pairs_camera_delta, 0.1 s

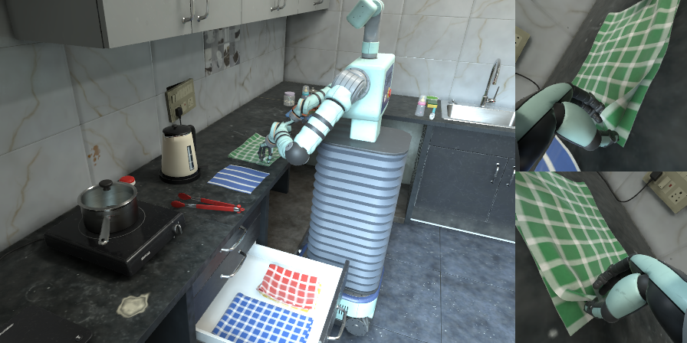R 141 -181 2037, -3 89 45, -100 -2 -2, 20, tips 13 23 104, 18 56 105, 4 56 105. L 40 -56 1792, -2 89 45, 62 37 -70, 22, tips 13 -22 105, 18 -55 105, 3 -58 106. Base. Camera 1597, 2 -89 -45

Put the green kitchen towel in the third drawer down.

R: position x=+5 y=+0 z=+0 grip=+11 thumb thumb_x=+0 thumb_y=-6 thumb_z=+0 index index_x=+0 index_y=+6 index_z=+0 middle middle_x=+0 middle_y=+6 middle_z=+0 | L: position x=+3 y=+2 z=-4 rotation rx=-0.1 ry=+0.0 rz=+0.0 grip=+6 thumb thumb_x=+0 thumb_y=+4 thumb_z=-1 index index_x=+0 index_y=-6 index_z=+1 middle middle_x=+0 middle_y=-3 middle_z=+0
